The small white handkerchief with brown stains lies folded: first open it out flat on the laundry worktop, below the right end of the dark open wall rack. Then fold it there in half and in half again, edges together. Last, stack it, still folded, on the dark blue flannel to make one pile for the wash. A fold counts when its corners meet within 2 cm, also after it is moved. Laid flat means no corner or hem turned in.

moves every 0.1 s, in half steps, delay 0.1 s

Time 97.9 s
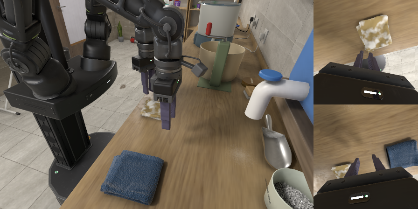C535 R511586349506600498468500405046e429488364 L494592405505600495425500434020e443480460

L510472561481536486500
L513480557482536488505
L514486549485536493500
L514488541489538495505
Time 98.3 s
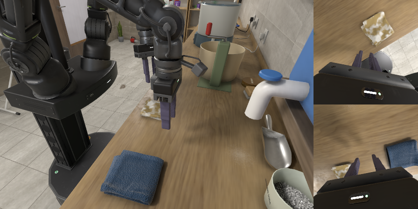C535 R511586349506600498468500405046e429488364 L497587416511597479412500453025e442475484

L515490536492538496500
L516492533493538497505
L515494529494538499500
L515494526494536499506
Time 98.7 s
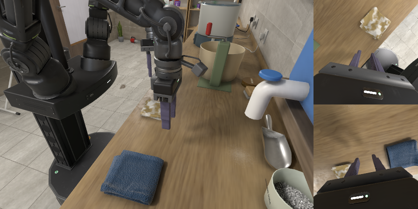C535 R511586349506600498468500405046e429488364 L501585425505595469401500484035e444477495

L513496523497532499500
L508496519497524499500
L504496509497514499500
hold
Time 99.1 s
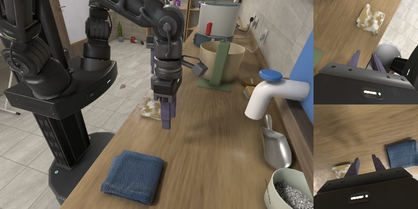C535 R511586349506600498468500405046e429488364 L503584430498594466400500505041e446477496

hold
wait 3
L497500499
hold
hold
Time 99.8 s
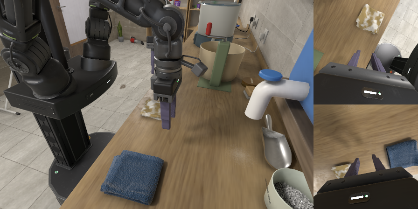C535 R511586349506600498468500405046e429488364 L503585429498594466400500506041e446477496

hold
L500510476509508499500
L501522448517516496500e520500413
L501528431523520494500
L502530428524522493500
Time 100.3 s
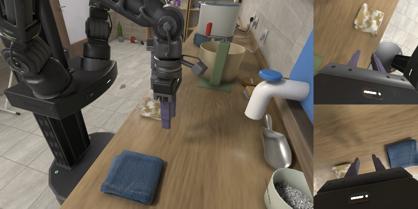C535 R511586349506600498468500405046e429488364 L504586426497595470401500511041e449477487

L502532433523520491500
L501530441522516492500
L501526453517512493500
L501524463513508494500
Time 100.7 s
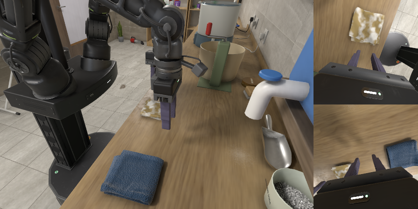C535 R511586349506600498468500405046e429488364 L505594409499600490404502527041e452482464

L502522474509504496500
L500520483508502497500
L500520493503502498500
L499518498
